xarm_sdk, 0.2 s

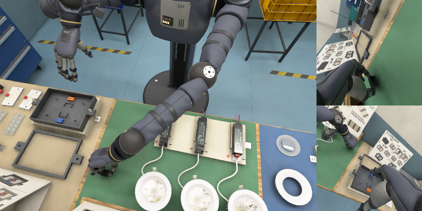R 473 -239 206, 0 0 -100, 100 0 0, 96, tips 15 -12 123, 21 106 124, 4 106 125, -13 107 122, -28 104 102. L 758 -54 24, 48 2 -88, -5 100 0, 13, tips 15 -26 124, 15 -66 125, 7 -43 71, -10 -40 63, -21 -39 57. Camera 805 194 698, -46 -20 -86, -34 94 -4
right.set_servo_cartesian([473.4, -239.4, 205.6, -180.0, 0.0, 89.9])
right.set_gripper_position(850)
right.move_thumb(14.9, -12.0, 123.1)
right.move_index(21.1, 105.6, 124.2)
right.move_middle(3.9, 106.3, 125.3)
right.move_ring(-12.6, 106.7, 121.6)
right.move_little(-28.2, 104.3, 102.2)
left.set_servo_cartesian([758.3, -54.1, 24.2, -179.8, 28.8, -177.0])
left.set_gripper_position(119)
left.move_thumb(15.1, -26.3, 123.9)
left.move_index(14.8, -66.4, 124.7)
left.move_middle(6.7, -43.2, 71.2)
left.move_ring(-9.6, -40.1, 63.5)
left.move_little(-21.2, -39.0, 57.3)

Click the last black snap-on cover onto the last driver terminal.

right.set_servo_cartesian([473.3, -239.2, 205.7, -180.0, 0.0, 89.9])
left.set_servo_cartesian([756.3, -52.4, 35.0, -179.8, 28.8, -177.0])
left.set_gripper_position(3)
left.move_thumb(18.1, -53.4, 114.9)
left.move_index(19.0, -41.3, 115.1)
left.move_middle(6.7, -43.2, 68.2)
left.move_ring(-9.6, -40.1, 60.5)
left.move_little(-20.2, -40.0, 54.3)
